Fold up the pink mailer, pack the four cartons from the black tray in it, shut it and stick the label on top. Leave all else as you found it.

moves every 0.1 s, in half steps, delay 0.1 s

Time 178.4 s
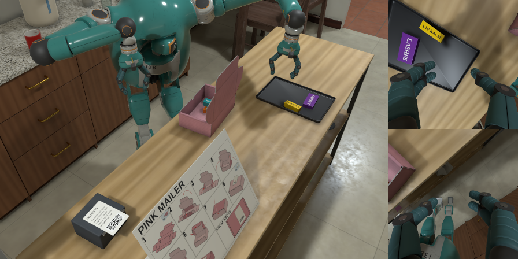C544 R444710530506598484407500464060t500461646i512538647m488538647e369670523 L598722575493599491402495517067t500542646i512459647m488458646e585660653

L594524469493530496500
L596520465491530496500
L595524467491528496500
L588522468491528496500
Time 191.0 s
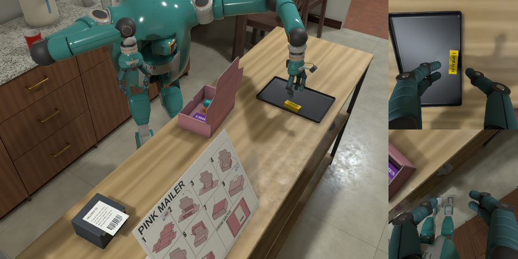C544 R444710530506598484407500464060t500461646i512538647m488538647e369670523 L606729554513599490438501422046t500532645i512469646m488469647e588668634

L498500499
L499504497
L502528496500504500500
L504552496500506500500
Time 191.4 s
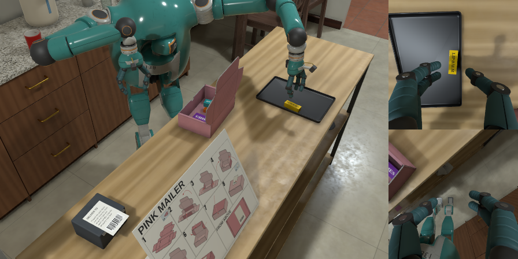C544 R444710530506598484407500464060t500461646i512538647m488538647e369670523 L606729554514599490438500422046t500532645i512469646m488469647e588668634

L504558496
L504552497500502500500
L502540501
L503528504
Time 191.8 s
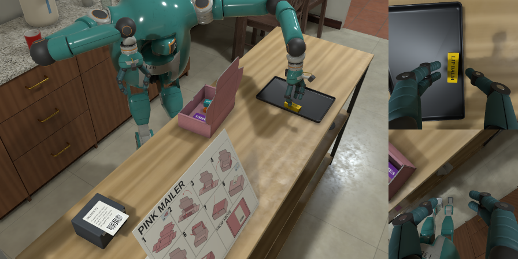C544 R444710530506598484407500464060t500461646i512538647m488538647e369670523 L606740553513599489435500424046t500532645i512469646m488469647e589672632

L508516511
L513508515
L513504515
L513506515
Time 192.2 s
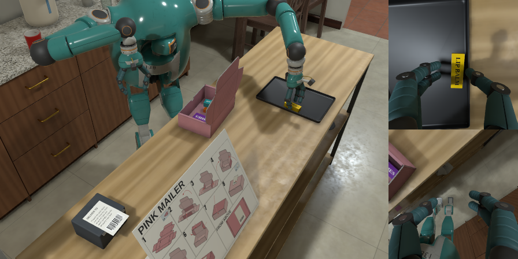C544 R444710530506598484407500464060t500461646i512538647m488538647e369670523 L608745555513599489435501424046t500532645i512469646m488469647e589673633

L510508512
L507508508
hold
L502500501
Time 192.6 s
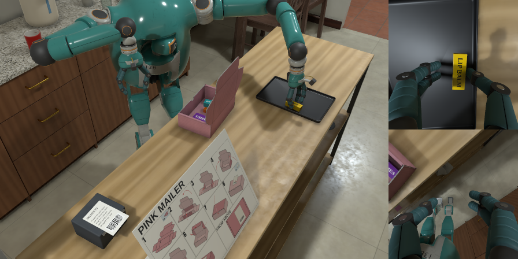C544 R444710530506598484407500464060t500461646i512538647m488538647e369670523 L610747558513599489435500424046t500532645i512469646m488469647e589673635

Lt500496500i500504500m500505500
Lt500495500i500505500m500506500
Lt500495500m500506500
Lt500495500i500505500m500506500
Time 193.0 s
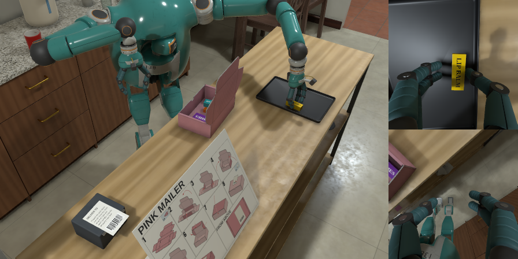C544 R444710530506598484407500464060t500461646i512538647m488538647e369670523 L610747558513599489435500424042t500530645i512471646m488471647e589673635

Lt500495500i500505500m500506500
Lt500495500i500505500m500506500
Lt500495500i500505500m500506500
Lt500495500i500504500m500506500
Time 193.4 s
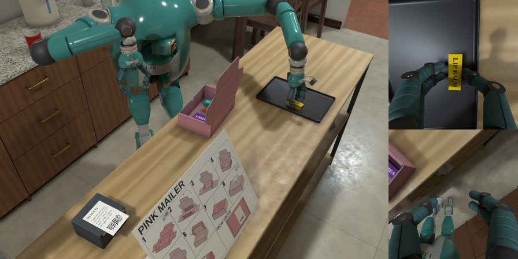C544 R444710530506598484407500464060t500461646i512538647m488538647e369670523 L610747558513599489435500424028t500523645i512477646m488479647e589673635

Lt500495500i500504500m500506500
Lt500500499i500505500m500501499
Lt500499500i500500501m500502499
Lt500495498i500502499m500505498
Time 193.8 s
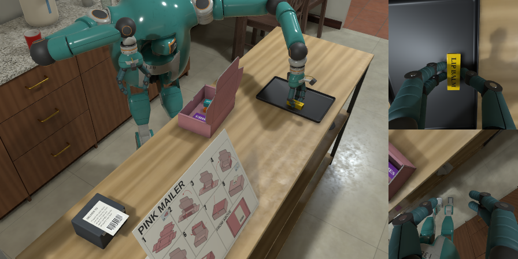C544 R444710530506598484407500464060t500461646i512538647m488538647e369670523 L610747558513599489435500424021t500520646i512481647m488483647e589673635

Lt500491497i500503498m500507498
Lt500489497i500506498m500508498
Li500506498
Lt500491497m500508497
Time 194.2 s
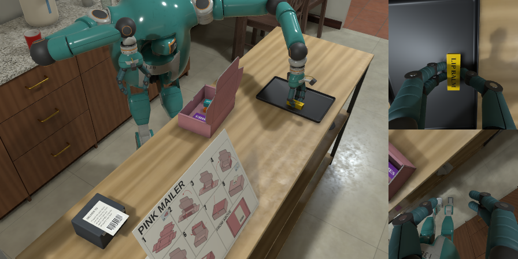C544 R444710530506598484407500464060t500461646i512538647m488538647e369670523 L610747558513599489435500424020t500519645i512482646m488483647e589673635

Lt500492497m500509497
hold
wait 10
L500470500
L496442503
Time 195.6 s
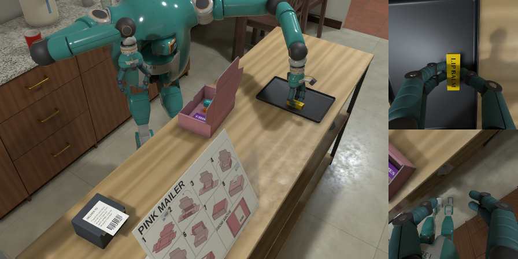C544 R444710530506598484407500464060t500461646i512538647m488538647e369670523 L610747558513599489435500424019t500519645i512482646m488483647e589673635

L483438516
L467450535504498500500
L448458550507496499500
L433468563510496498500
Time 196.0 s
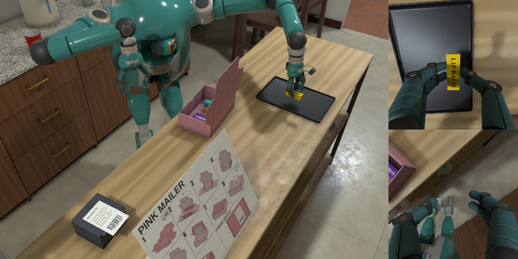C544 R444710530506598484407500464060t500461646i512538647m488538647e369670523 L607735562514599490435501424019t500519645i512482646m488483647e588667640

L425472565510496498500
L420472561509496500500
L415472554509496500500
L412474548509494500500
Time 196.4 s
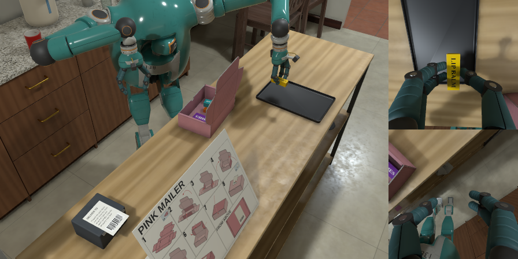C544 R444710530506598484407500464060t500461646i512538647m488538647e369670523 L593729574516599496438507422019t500519645i512482646m488483647e586661651

L408476541509494500500
L404476535507494499500
L403478525504494500500
L399482514504494500500
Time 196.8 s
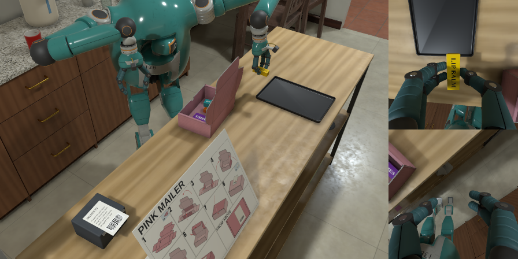C544 R444710530506598484407500464060t500461646i512538647m488538647e369670523 L573723584517599503441512420019t500519645i512482646m488483647e585658653

L396484502504496502500e507508428
L396486489502496501500e506508407
L402488473500494500500e501514386
L406494460499494502500e489516374
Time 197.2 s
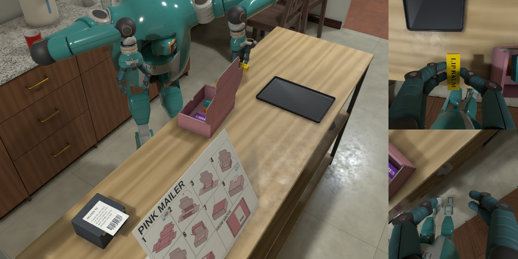C544 R444710530506598484407500464060t500461646i512538647m488538647e369670523 L551719586518598505444514418019t500519645i512482646m488483647e587660639

L412498447498494504500e477514375
L418500437496494503500
L427502426493496501500
L437506420493496501500
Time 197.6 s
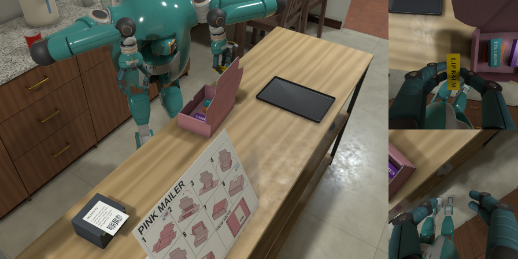C544 R444710530506598484407500464060t500461646i512538647m488538647e369670523 L528717574517598504448512415019t500519645i512482646m488483647e582663611

L444508414492496503500
L452510409490496502500
L460512406490498502500
L465512404490498502500
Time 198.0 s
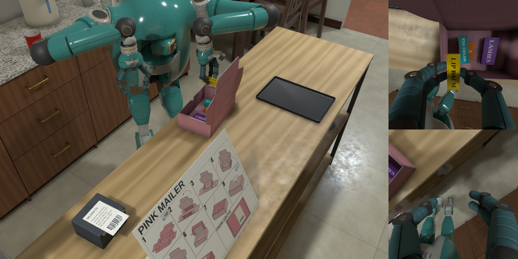C544 R444710530506598484407500464060t500461646i512538647m488538647e369670523 L516719555516599499451507413019t500519645i512482646m488483647e572667591

L471514401490498502500e453508450
L478514406490498502500e460504460
L488508443e476506477
Le496502496
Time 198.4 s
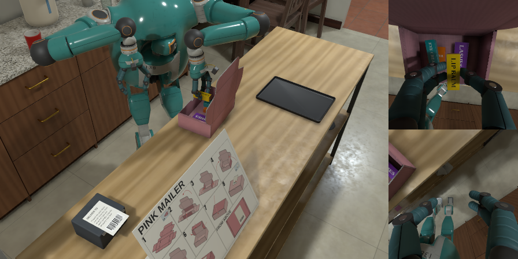C544 R444710530506598484407500464060t500461646i512538647m488538647e369670523 L509722534515599493452502412019t500519645i512482646m488483647e561669580

hold
hold
L504530493
L508560484
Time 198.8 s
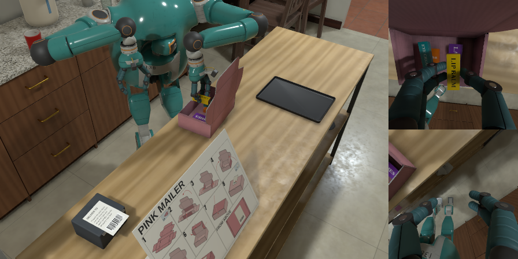C544 R444710530506598484407500464060t500461646i512538647m488538647e369670523 L509722532515599492452500412019t500519645i512482646m488483647e561669579

L509570482
L508564484
L505552489
L503540495
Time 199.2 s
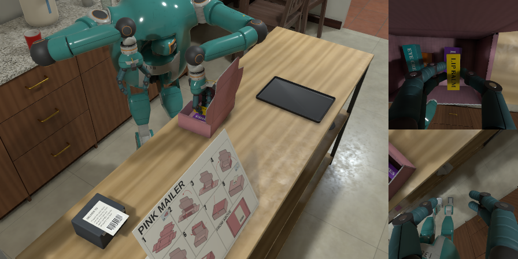C544 R444710530506598484407500464060t500461646i512538647m488538647e369670523 L510736528515599492452501412019t500519645i512482646m488483647e560677578

L501528498
L502518501t500494498i500505498m500506498
L500508500t500498499i500502499m500502499
L500502500t500501500i500499500m500499500
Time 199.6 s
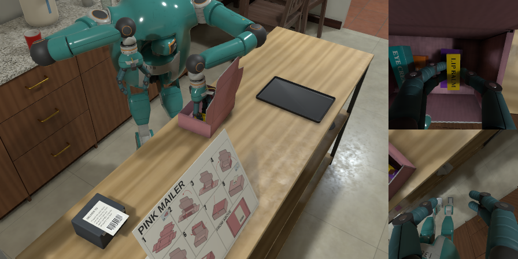C544 R444710530506598484407500464060t500461646i512538647m488538647e369670523 L511743527515599492452500412019t500519645i512482646m488483647e560681578

Lt500502500i500497500m500498500
Lt500503500i500496500m500497500
Lt500504500i500496500m500496500
Lt500503500i500498500m500495500
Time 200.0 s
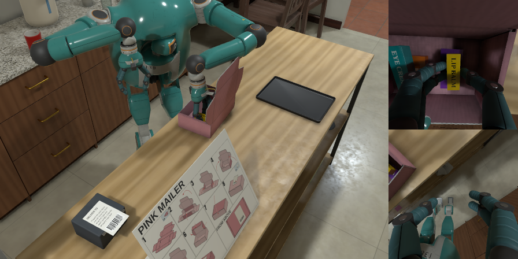C544 R444710530506598484407500464060t500461646i512538647m488538647e369670523 L511743527515599492452500412023t500521646i512480646m488481647e560681578

hold
hold
hold
hold
L500490500
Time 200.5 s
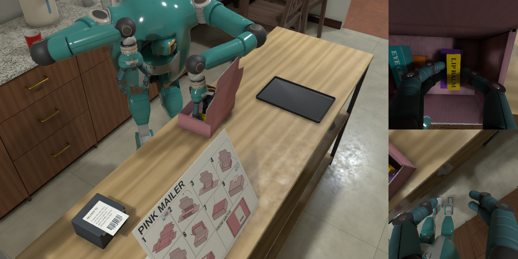C544 R444710530506598484407500464060t500461646i512538647m488538647e369670523 L511743528515599492452500412031t500524646i512477646m488476647e560681578

L497474501
L494452504
L493434505500502500500
L492428512500504500500
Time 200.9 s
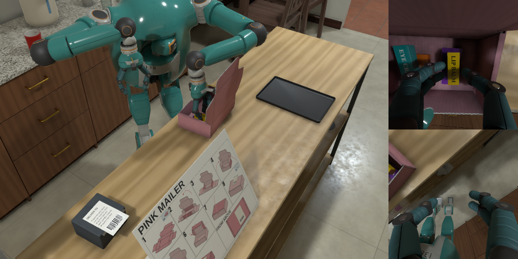C544 R444710530506598484407500464060t500461646i512538647m488538647e369670523 L510737528515599492452500412031t500524646i512477646m488476647e560678578

L495430520500508500500
L506448532500520500500
L516464544500530500500
L520474550500532500500
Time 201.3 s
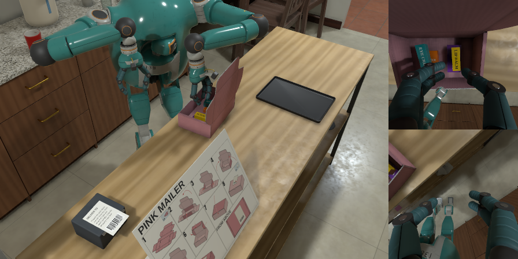C544 R444710530506598484407500464060t500461646i512538647m488538647e369670523 L509724531515598491447500415031t500524646i512477646m488476647e562671580

L521476553500534500500
L521476553500536500500
L522476551501536498500
L522476551503534499500
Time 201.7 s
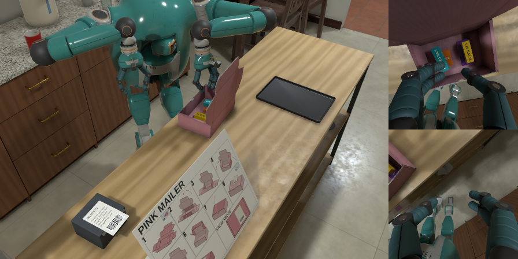C544 R444710530506598484407500464060t500461646i512538647m488538647e369670523 L514717544511598486425499434031t500524646i512477646m488476647e571668590

L522476551502534501500e530482553
L521476553500534500500e531482558
L519478547500532500500e526482555
L513488529502520501500e516492535
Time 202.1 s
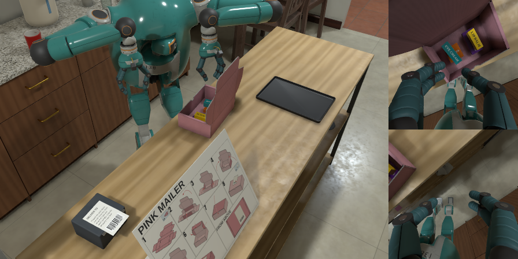C544 R444710530506598484407500464060t500461646i512538647m488538647e369670523 L519712555508598484410500456031t500524646i512477646m488476647e578664602

hold
hold
hold
hold
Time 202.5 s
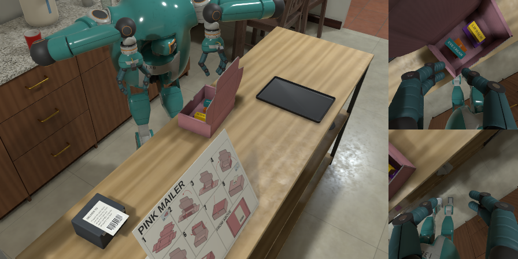C544 R444710530506598484407500464060t500461646i512538647m488538647e369670523 L520710559506599484407500464031t500524646i512477646m488476647e580663606

L499500502
B500499502
B499495507
B498491515
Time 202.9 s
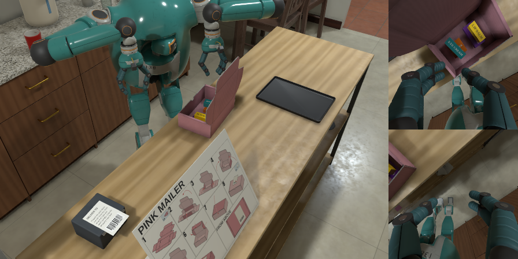C544 R445710530506598484407500464060t500461646i512538647m488538647e369670523 L520710559506599484407500464031t500524646i512477646m488476647e580663606

B497486523
B496481530
B496477537
B496474543
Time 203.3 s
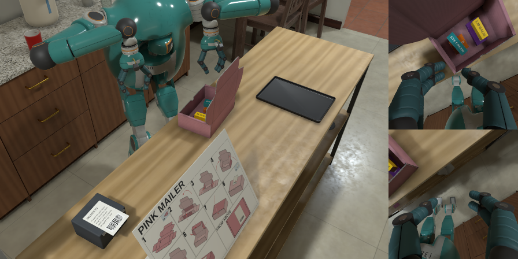C544 R446710529507598484410500456060t500461646i512538647m488538647e371670517 L519710564507599485410500456031t500524646i512477646m488476647e575663614

B495471548
B494468553
B494466556
B494464558
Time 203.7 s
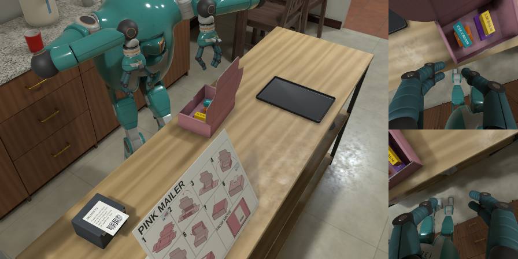C544 R449710527510598485418500443060t500461646i512538647m488538647e376670504 L516710573509599486418500443031t500524646i512477646m488476647e564663630

L501500498 B495463560
B495463561
B494464560
B494465558
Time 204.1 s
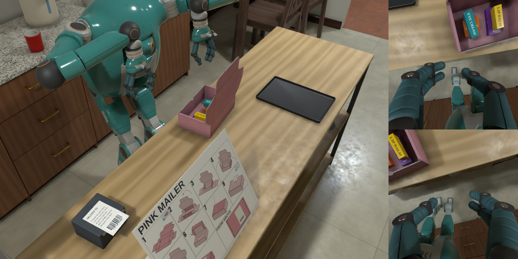C544 R452710525512598487428500430060t500461646i512538647m488538647e386670489 L511710581512599488428500431031t500524646i512477646m488476647e547663648

B494466555
B495469551
B495472547
B496475542
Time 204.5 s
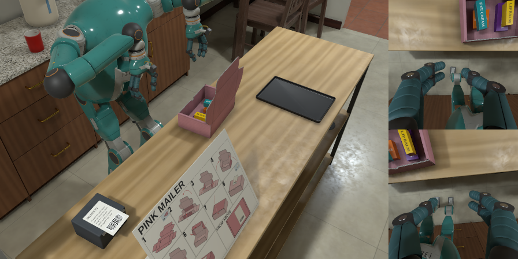C544 R456710524514598490443500418060t500461646i512538647m488538647e397670478 L503710590514599490443500418031t500524646i512477646m488476647e529663661

B496478536
B497482529
B497487521
B498492514
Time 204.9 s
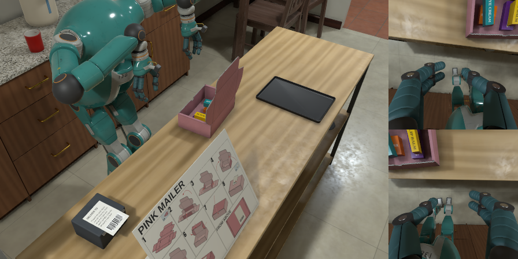C544 R459710523515598491451500413060t500461646i512538647m488538647e405670471 L498710594515599492451500413031t500524646i512477646m488476647e515663668

hold
hold
hold
hold
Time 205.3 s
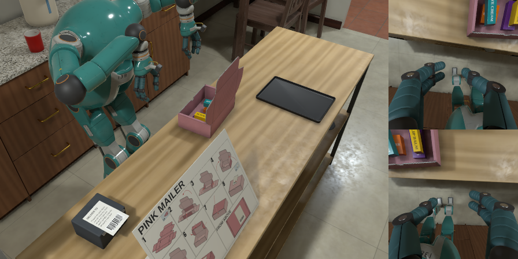C544 R460710524515598492453500412060t500461646i512538647m488538647e407670469 L498710595515599492453500412031t500524646i512477646m488476647e512663670

hold
R521490488516518490500t500507500i500493500m500493500 L521490486484482510500t500498499m500502499
R545482478534536481500t500512500i500488500m500488500 L542482474466464519500t500495499i500503500m500505499
R551478474541544480500t500512500i500488500m500488500 L550480471462456523500t500498500i500501500m500502500
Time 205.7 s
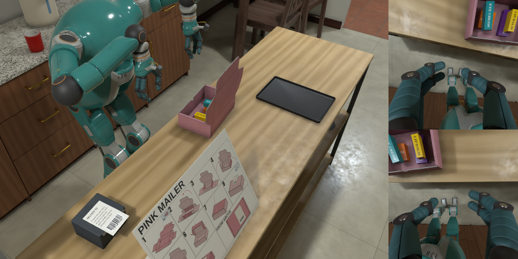C544 R461710523518598495448505415057t500462646i512537647m488536647e405670469 L499709594513598488458494410030t500524645i512477646m488476647e512663672

R550478476544542484500t500502500i500499500m500499500 L549480469464458527500t500496499i500503499m500504499
R551478474545540487500t500507498i500494498m500494498 L549480469464460531500t500502500i500499500m500499500
R552480472546540489500t500504500i500496500m500496500 L549480469465460534500
R551480474546540492500t500505500i500495500m500495500 L548480470467460535500t500503501i500499501
